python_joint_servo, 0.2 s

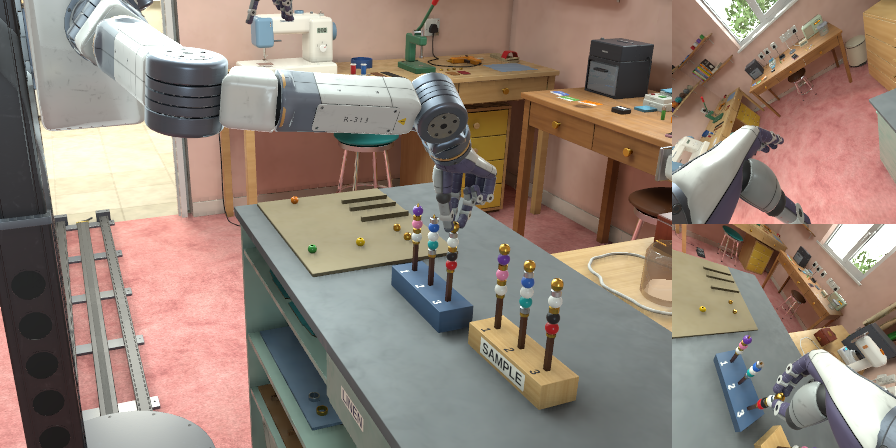R joints 50 82 -56 79 113 -56 -49, 520 -534 178, 1 0 -100, 83 56 0, 8, tips 15 34 124, 24 54 125, 7 58 125, -10 40 65, -21 39 59. L joints 79 74 -51 117 69 -96 52, 501 375 385, 0 0 -100, -96 -29 0, 96, tips 15 12 123, 21 -106 124, 4 -106 125, -13 -107 122, -28 -104 102. Torso joints 760. Base. Camera -22 -1452 591, 33 87 -37, 93 -36 0
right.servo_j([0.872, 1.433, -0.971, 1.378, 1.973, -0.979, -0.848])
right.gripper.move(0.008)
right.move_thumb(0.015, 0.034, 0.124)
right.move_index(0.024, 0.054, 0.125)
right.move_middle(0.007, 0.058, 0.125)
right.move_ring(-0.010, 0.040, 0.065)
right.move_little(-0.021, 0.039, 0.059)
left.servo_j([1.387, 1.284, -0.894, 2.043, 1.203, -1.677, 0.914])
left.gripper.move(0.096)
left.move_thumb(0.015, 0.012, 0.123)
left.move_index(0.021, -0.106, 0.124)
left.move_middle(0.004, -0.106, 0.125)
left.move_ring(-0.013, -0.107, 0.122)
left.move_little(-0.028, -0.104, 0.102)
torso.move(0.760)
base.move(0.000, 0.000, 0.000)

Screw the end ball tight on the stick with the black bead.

right.servo_j([0.852, 1.496, -1.001, 1.512, 1.798, -0.814, -0.453])
right.gripper.move(0.000)
right.move_thumb(0.016, 0.041, 0.122)
right.move_index(0.023, 0.052, 0.124)
right.move_middle(0.006, 0.054, 0.123)
right.move_ring(-0.010, 0.040, 0.062)
right.move_little(-0.021, 0.039, 0.056)
